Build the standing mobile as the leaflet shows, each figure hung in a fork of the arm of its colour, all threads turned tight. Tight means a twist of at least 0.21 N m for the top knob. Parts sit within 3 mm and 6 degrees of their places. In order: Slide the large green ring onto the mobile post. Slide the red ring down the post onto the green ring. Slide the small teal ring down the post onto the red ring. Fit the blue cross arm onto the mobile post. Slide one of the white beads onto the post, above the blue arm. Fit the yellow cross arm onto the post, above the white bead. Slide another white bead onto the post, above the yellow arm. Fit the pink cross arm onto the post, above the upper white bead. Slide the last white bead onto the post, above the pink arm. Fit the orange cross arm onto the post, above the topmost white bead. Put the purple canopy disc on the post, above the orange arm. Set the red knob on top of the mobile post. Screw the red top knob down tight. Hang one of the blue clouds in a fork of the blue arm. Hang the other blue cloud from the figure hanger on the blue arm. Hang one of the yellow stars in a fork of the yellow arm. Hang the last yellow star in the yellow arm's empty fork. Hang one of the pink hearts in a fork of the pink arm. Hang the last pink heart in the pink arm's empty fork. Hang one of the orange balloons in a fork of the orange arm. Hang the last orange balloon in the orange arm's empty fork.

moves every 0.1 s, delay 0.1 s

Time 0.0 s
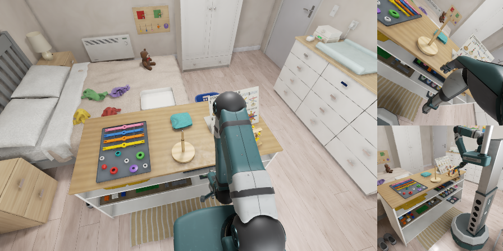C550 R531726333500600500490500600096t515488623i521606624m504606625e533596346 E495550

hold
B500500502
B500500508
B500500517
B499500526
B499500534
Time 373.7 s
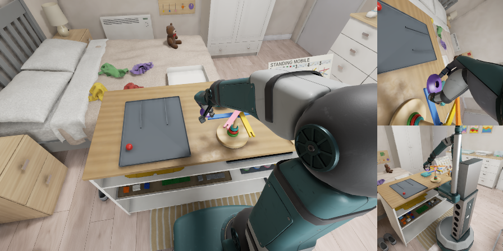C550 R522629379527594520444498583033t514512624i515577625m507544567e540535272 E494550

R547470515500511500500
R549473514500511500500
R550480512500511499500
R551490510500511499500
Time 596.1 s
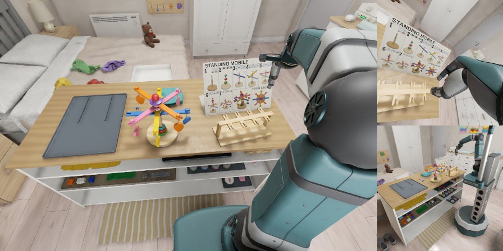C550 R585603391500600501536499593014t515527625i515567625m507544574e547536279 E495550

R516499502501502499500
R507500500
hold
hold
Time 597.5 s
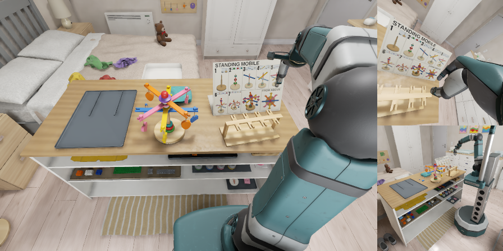C550 R590603392501600502538498592014t515527625i515567625m507544574e549537282 E494550

R499499500 B500500555
B500500561
B500500566
B500500570
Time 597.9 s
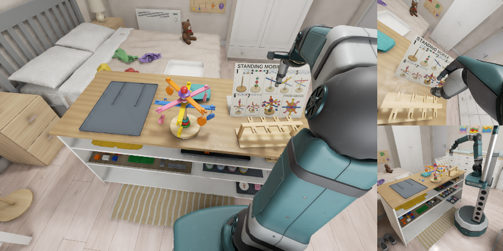C550 R590603392501600502538498592014t515527625i515567625m507544574e549537282 E494550

B500500575
B500500579
R499500501 B500500582
B500500585
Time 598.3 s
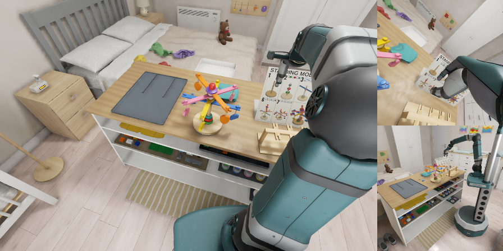C550 R590603392501600502538498592014t515527625i515567625m507544574e549536282 E495550

B500500587
B500500589
B500500590
B500500590
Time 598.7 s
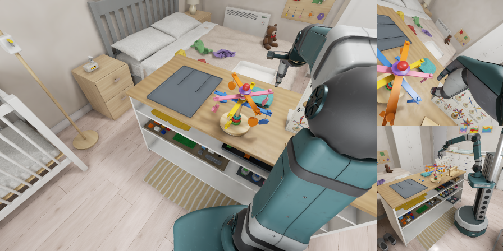C550 R590603392501600502538498592014t515527625i515567625m507544574e549537282 E495550

B500500590
B500500589
B500500587
B500500585
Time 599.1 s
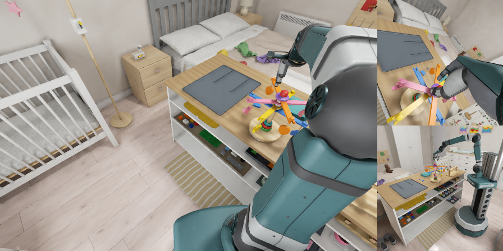C550 R590603392501600502538498592014t515527625i515567625m507544574e549537282 E495550

B500500583
B500500580
B500500575
B500500570
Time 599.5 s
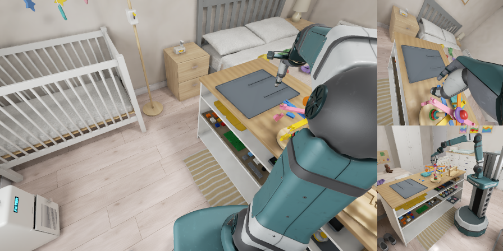C550 R590603392501600502538498592014t515527625i515567625m507544574e549537282 E495550

R500500500 B500500566
B500500560
B500500555
R501500500 B500500549
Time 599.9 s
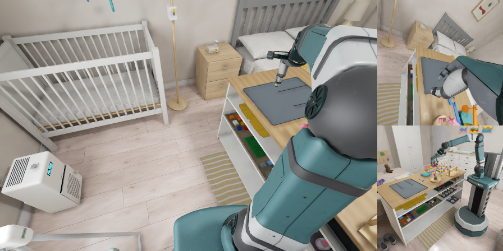C550 R590603392501600502538498592014t515527625i515567625m507544574e549537282 E495550

B500500542
B500500535
B500500528
R500500499 B500500522
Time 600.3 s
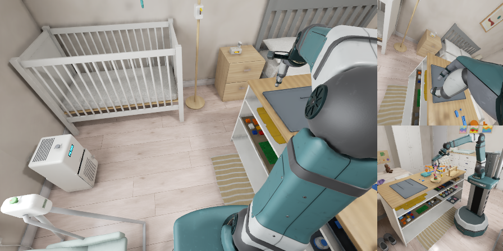C550 R590603392501600502538498592014t515527625i515567625m507544574e549537282 E495550

B500500514
R501500500 B500500507
B502500501
B508500500
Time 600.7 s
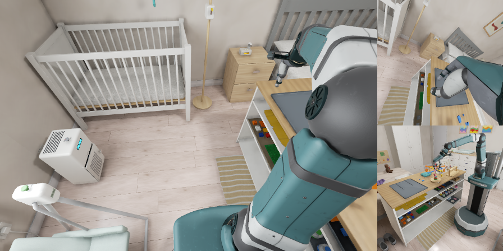C550 R591603392501600502538498592014t515527625i515567625m507544574e549537282 E495550

B515500499
B523500499
B529500499
B536500500
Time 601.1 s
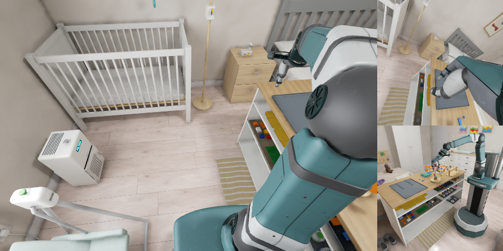C550 R591603392501600502538498592014t515527625i515567625m507544574e549537282 E495550

B542500500
B548500499
B554500499
B559500499
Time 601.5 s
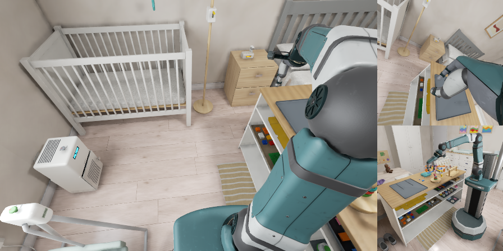C550 R591603392501600502538498592014t515527625i515567625m507544574e549537282 E494550

B562500500
B566500499
B570500499
B573500499
